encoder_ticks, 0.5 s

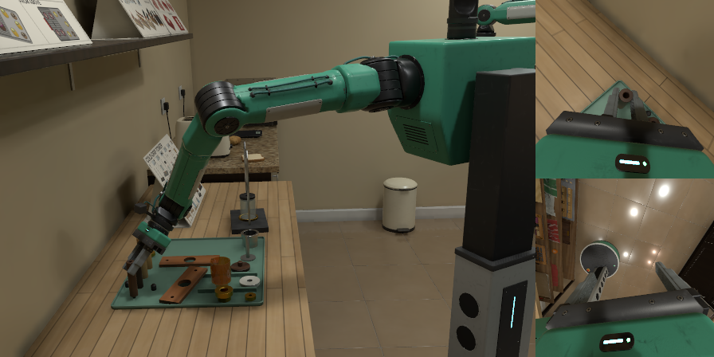R joints 16 115 -4 125 118 -87 30, 374 -444 1349, 0 0 -100, 0 -100 0, 110. L joints 71 85 -122 80 43 -58 131, 323 849 944, -13 69 -71, 98 19 0, 21. Torso joints 840. Camera -974 1066 1555, 86 -42 -29, -44 -90 -3
2235,3359,2002,3470,3386,1059,2385,110,2858,3017,661,2960,2538,1387,3544,21,840

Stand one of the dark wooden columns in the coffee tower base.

2235,3359,2002,3470,3386,1059,2385,110,2898,3083,716,3025,2526,1321,3466,13,840
